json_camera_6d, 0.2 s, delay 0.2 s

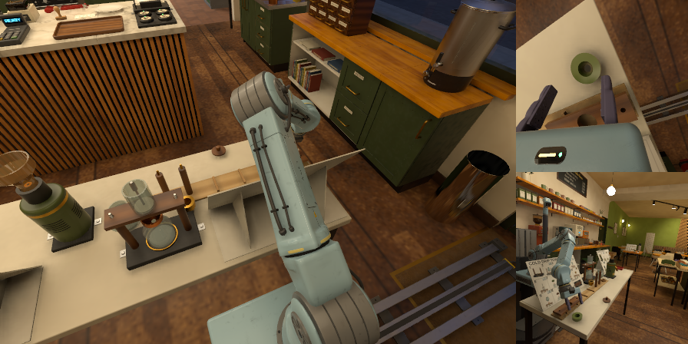R 135 -136 980, -7 22 97, 99 -8 9, 70. Base. Camera 697, 0 -67 -74
{"arm": {"position": [0.135, -0.136, 0.980], "rotation": [-0.100, -0.973, 0.208, 0.993, -0.083, 0.087], "gripper": 0.070}, "base": [0.000, 0.000, 0.000]}

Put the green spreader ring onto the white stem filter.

{"arm": {"position": [0.130, -0.121, 1.020], "rotation": [-0.100, -0.973, 0.208, 0.993, -0.084, 0.087], "gripper": 0.070}, "base": [0.000, 0.000, 0.000]}
